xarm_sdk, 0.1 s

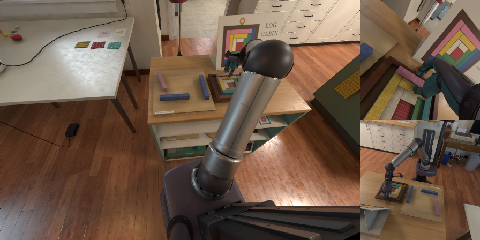R 592 -351 51, 0 1 -100, 98 -18 0, 32, tips 15 23 124, 24 70 125, 7 70 125, -10 40 62, -21 39 56. Base. Camera 10 132 559, 53 -15 -83, -28 -96 0
arm.set_servo_cartesian([592.4, -350.8, 51.0, -179.9, -0.4, 79.4])
arm.set_gripper_position(283)
arm.move_thumb(14.6, 23.3, 124.3)
arm.move_index(23.8, 69.9, 125.5)
arm.move_middle(6.7, 70.4, 125.1)
arm.move_ring(-9.9, 40.0, 61.6)
arm.move_little(-21.3, 38.9, 56.4)
base.move(0.0, 0.0, 0.0)

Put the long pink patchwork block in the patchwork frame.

arm.set_servo_cartesian([592.1, -347.9, 68.1, -179.9, -0.4, 78.9])
arm.set_gripper_position(285)
arm.move_thumb(14.7, 23.0, 124.5)
arm.move_index(23.8, 70.8, 125.4)
arm.move_middle(6.6, 70.5, 125.0)
arm.move_ring(-9.9, 40.0, 63.1)
arm.move_little(-21.3, 38.9, 58.4)
